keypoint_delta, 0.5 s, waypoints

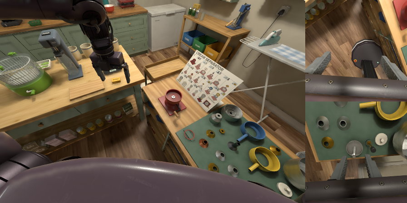R 561 482 -104, 0 100 0, 89 0 46, 38. L -171 318 359, 0 100 0, 99 0 -12, 110. Base. Camera 692, 0 81 59, 100 0 0

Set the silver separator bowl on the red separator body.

R520495476500501500499501501 L500500500
